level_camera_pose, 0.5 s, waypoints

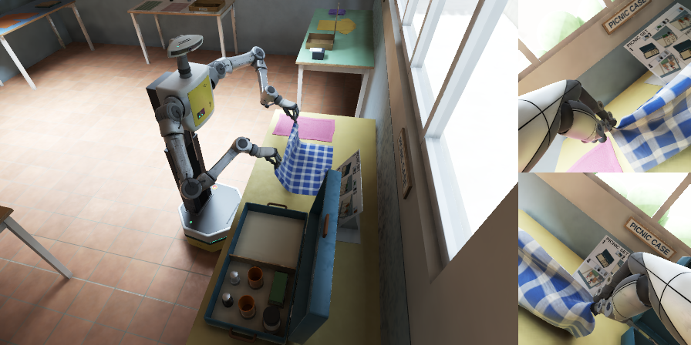R 40 1121 1169, 40 92 -3, 91 -40 -6, 0, tips 17 42 135, 26 54 136, 6 53 136, -11 52 132. L 172 1121 1565, 36 92 -17, -83 40 40, 0, tips 20 -57 131, 29 -61 138, 5 -42 129, -11 -51 132. Base. Camera 1326, -3 71 70, 100 5 0
R510780542540592497591460494000t500500500i500500500m500500500r500500500 L543780641536592483417540540000t500500500i500500500m500500500r500500500 B500500500

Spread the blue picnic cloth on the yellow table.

R489804548531595497595469492000t507543475i492473486m499487493r500501500 L522804647528595487414531540000t504469480i489532485m500501499r500499500
